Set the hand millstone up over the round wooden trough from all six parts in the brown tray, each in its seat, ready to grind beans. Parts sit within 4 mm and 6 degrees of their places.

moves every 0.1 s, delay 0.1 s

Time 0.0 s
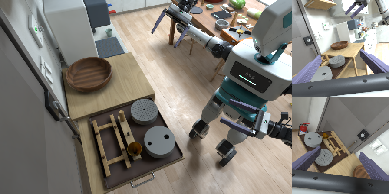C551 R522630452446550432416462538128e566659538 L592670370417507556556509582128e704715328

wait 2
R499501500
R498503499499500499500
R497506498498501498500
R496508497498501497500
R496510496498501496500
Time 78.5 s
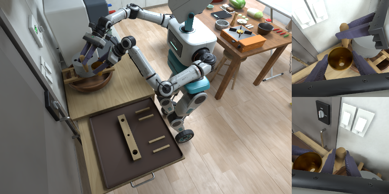C551 R402665454448554434421500562028e475643561 L424670452424565508511501599075e521674411

R470487532500507500500 L474488550501513501500
R469489533500507500500 L474490551500514501500
R469492533500507501500 L475494551500514501500
R470497532500507501500 L475497551500513501500
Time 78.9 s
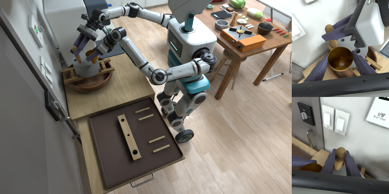C551 R387660470441554440429500570028e475643564 L411666477428565525533500594075e514666426

R473502529500506500500 L475501548500512501500
R477506524500505500500 L478505542500511501500
R487511514 L486510528501507501500
R495513504 L493514513501503501500
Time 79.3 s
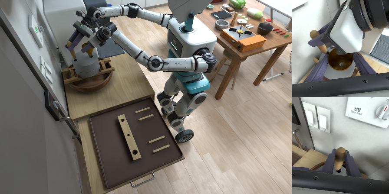C551 R379663478438554443433500574028e475645566 L404668492432565534545500589075e511660442

R500508499 L497511502
L499504500500501500500
hold
L501499500
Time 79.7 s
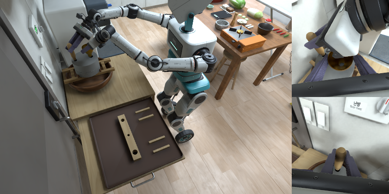C551 R379665478437554444433500574028e474646567 L403671493432564536547500588075e511661442

R500500500
R500500500
L500500499
hold
hold
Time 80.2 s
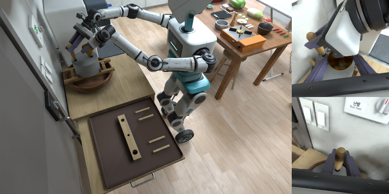C551 R379665478437554444433500574028e474646567 L403671493432564536547500589075e511661442

hold
R500501500 L501500499
R501503501 L502502499
R501505501 L501504499501500499500e500505500
R500505500 L501505500e499506502
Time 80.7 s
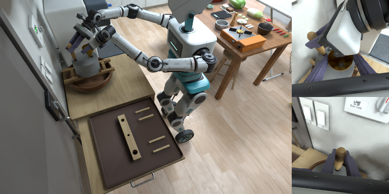C551 R379666478437554444433500574028e474646567 L403672492432564536546500589075e511663442

R500505500 L500505501
R501506500 L500504500
R501505500 L500505500
R500505500 L500505499
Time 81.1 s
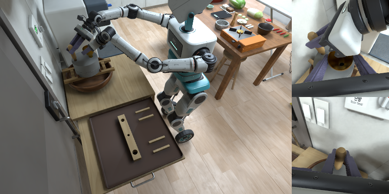C551 R379669478437554444433500574028e474647568 L403675492433565536547499588075e511665442

R500505500 L500505499
R500506500 L500504500
R500506500 L500504500
R500506500 L500505500
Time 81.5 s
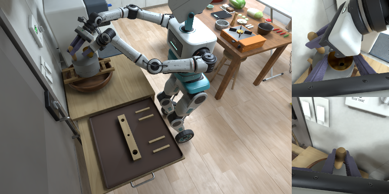C551 R379671478437554444433500574028e474648569 L403677493433565536547499589075e511666441

R500505500 L500505499
R500505500 L500504499
R500504500 L500503499
hold
